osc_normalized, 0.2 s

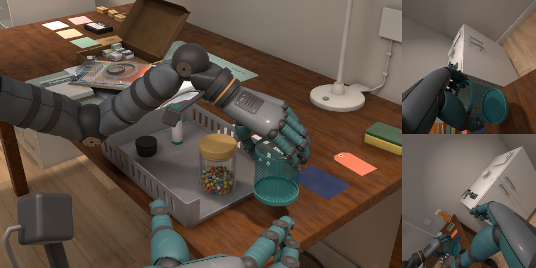R 524 -113 1065, 4 99 -16, 99 -5 -9, 96, tips 15 -12 123, 21 106 124, 4 106 125, -13 107 122, -28 104 102. L 586 266 894, 36 22 -91, -82 54 -19, 74, tips 16 -3 125, 21 -90 126, 4 -93 125, -13 -91 121, -27 -90 109. Camera 553 -453 1355, -12 86 -50, 99 13 -1

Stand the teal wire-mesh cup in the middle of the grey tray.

[0.000, 0.000, 0.000, 0.000, 0.000, 0.000, -1.00, 0.000, 0.000, 0.000, 0.000, 0.000, 0.000, 0.000, 0.000, 0.000, 0.000, 0.000, 0.000, 0.000, 0.000, 0.000, -0.005, 0.003, 0.020, 0.000, 0.000, 0.000, -0.23, 0.000, 0.000, 0.000, 0.000, 0.000, 0.000, 0.000, 0.000, 0.000, 0.000, 0.000, 0.000, 0.000, 0.000, 0.000]
